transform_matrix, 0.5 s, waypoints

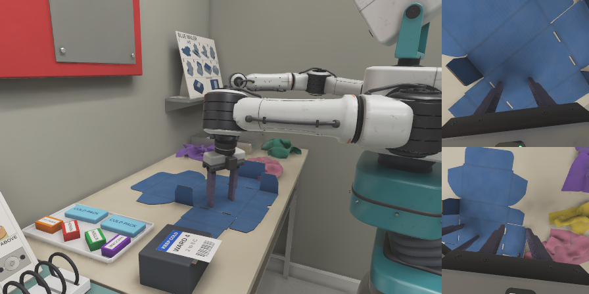R 610 -146 125, 8 10 -99, 14 -99 -9, 60. L 510 48 15, 6 -3 -100, -38 -92 0, 71. Base. Camera 74 784 429, 50 -83 -27, -85 -52 3
right matrix: 0.987 0.138 0.080 0.610 0.130 -0.987 0.098 -0.146 0.092 -0.086 -0.992 0.125; gripper: 0.060
left matrix: 0.921 -0.384 0.064 0.510 -0.383 -0.923 -0.026 0.048 0.069 0.000 -0.998 0.015; gripper: 0.071
base: 0.000 0.000 0.000

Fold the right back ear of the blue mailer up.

right matrix: 0.986 0.138 0.095 0.635 0.129 -0.987 0.092 -0.153 0.106 -0.078 -0.991 0.044
left matrix: 0.921 -0.384 0.063 0.510 -0.383 -0.923 -0.027 0.049 0.068 0.001 -0.998 0.005; gripper: 0.070
